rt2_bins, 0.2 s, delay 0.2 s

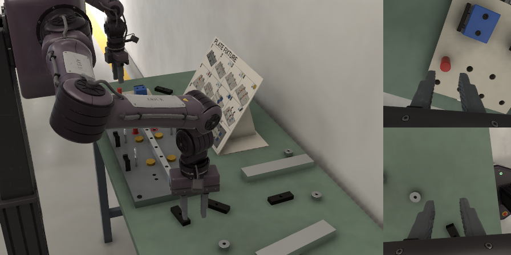R 297 -411 167, 0 0 -100, -99 17 0, 34. L 309 530 107, 0 0 -100, 27 -96 0, 32. Base. Camera -20 -1312 963, 28 82 -50, 95 -33 0

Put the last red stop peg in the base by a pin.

0 128 128 128 128 128 128 177 128 128 128 128 127 128 182 128 128 128
